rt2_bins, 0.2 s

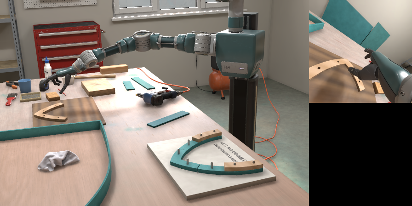R 530 -767 132, 20 -26 -95, 59 -74 33, 76, tips 46 38 122, 26 137 104, 4 120 123, -12 60 100, -24 54 89. Base. Camera 1848 657 684, -80 -51 -32, -53 85 -4

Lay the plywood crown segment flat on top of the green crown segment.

0 128 128 113 128 128 128 50 129 128 128 128 128 128 128 128 128 127 131 130 128 131 129 128 128 128
